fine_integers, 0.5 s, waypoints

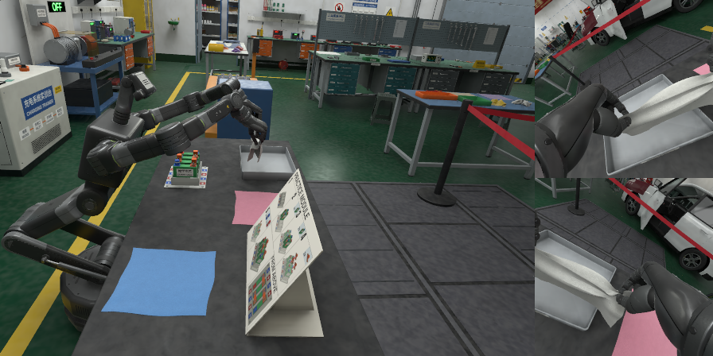R 693 -74 996, 8 17 -98, 100 0 8, 0, tips 16 41 124, 17 56 125, 6 45 63, -11 43 55, -22 42 51. L 693 124 1000, 8 -17 -98, -100 -1 -8, 0, tips 16 -40 123, 17 -55 124, 6 -45 63, -10 -43 56, -22 -42 51. Base. Camera 551 -1480 1513, 12 89 -44, 99 -10 8
69332,-7434,99566,-21608,-21704,-2762,0,1621,4086,12371,1738,5611,12495,635,4513,6251,-1058,4323,5542,-2210,4223,5087,69335,12438,99962,21681,-21664,2806,0,1570,-4019,12315,1670,-5483,12392,643,-4536,6267,-1005,-4321,5579,-2198,-4211,5101,0,0,0

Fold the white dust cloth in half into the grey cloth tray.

69312,-7541,99584,-21547,-21697,-2654,0,1675,5454,11759,1876,4160,11912,626,4513,6224,-1076,4328,5506,-2137,4133,5129,69316,12364,99988,21788,-21591,2762,0,1999,-7344,10520,2251,-2519,10665,639,-4499,6268,-1020,-4349,5563,-2144,-4133,5125,2194,8262,2
